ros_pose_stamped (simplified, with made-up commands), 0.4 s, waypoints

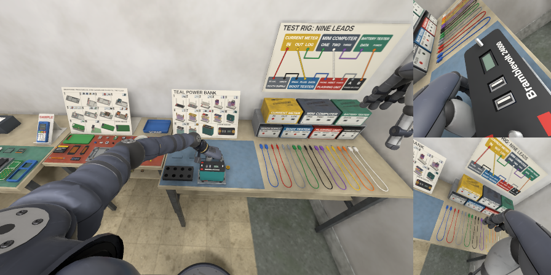R 444 -193 559, 0 0 -100, 100 0 0, 96, tips 15 -12 123, 21 106 124, 4 106 125, -13 107 122, -28 104 102. L 607 159 16, 0 0 -100, -39 92 0, 24, tips 15 -26 125, 24 -65 125, 6 -65 125, -10 -40 66, -22 -39 60. Base. Camera 126 28 741, 66 24 -71, 34 -94 0
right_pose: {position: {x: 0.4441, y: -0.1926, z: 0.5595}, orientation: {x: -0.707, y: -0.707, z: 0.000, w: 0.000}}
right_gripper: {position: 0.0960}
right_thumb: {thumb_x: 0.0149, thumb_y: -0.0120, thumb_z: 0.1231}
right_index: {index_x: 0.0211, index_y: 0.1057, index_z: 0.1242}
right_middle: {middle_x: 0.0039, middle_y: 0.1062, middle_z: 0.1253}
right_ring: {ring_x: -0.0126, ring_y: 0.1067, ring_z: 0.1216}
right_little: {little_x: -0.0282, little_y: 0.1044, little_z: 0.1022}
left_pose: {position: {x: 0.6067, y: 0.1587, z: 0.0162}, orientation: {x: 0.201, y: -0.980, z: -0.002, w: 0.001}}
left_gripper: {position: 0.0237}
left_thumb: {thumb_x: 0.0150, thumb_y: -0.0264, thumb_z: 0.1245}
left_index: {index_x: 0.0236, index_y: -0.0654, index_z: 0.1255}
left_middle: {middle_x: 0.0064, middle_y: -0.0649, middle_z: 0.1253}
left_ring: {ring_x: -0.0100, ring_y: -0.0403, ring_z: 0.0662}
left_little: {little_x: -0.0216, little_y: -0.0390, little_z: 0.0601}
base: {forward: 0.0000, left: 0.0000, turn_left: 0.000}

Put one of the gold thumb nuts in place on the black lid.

left_pose: {position: {x: 0.6068, y: 0.1589, z: 0.0163}, orientation: {x: 0.201, y: -0.980, z: -0.002, w: 0.001}}
left_gripper: {position: 0.0023}
left_thumb: {thumb_x: 0.0151, thumb_y: -0.0331, thumb_z: 0.1237}
left_index: {index_x: 0.0236, index_y: -0.0603, index_z: 0.1249}
left_middle: {middle_x: 0.0064, middle_y: -0.0605, middle_z: 0.1252}
left_ring: {ring_x: -0.0101, ring_y: -0.0402, ring_z: 0.0663}
left_little: {little_x: -0.0214, little_y: -0.0391, little_z: 0.0602}
base: {forward: 0.0001, left: 0.0000, turn_left: 0.000}
